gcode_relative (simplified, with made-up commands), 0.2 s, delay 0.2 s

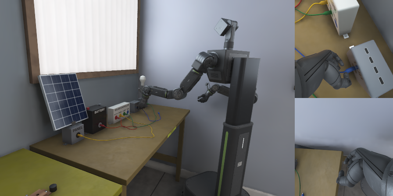R 363 -50 126, 36 83 -43, 47 -56 -68, 12, tips 14 22 90, 14 57 91, 5 37 62, -8 34 55, -18 32 50. L 563 464 55, 73 -19 -66, 45 -59 67, 13, tips 14 -22 90, 14 -57 91, 5 -37 63, -8 -34 56, -18 -33 50. Base. Camera -858 1176 477, 86 -47 -21, -48 -88 4

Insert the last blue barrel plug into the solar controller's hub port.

T1 G91 G1 X-0.2 Y-0.3 Z0.1 A0.0 B0.0 C0.0 S12.6
T2 G91 G1 X-14.6 Y-16.0 Z-1.4 A4.7 B0.8 C-5.0 S12.4
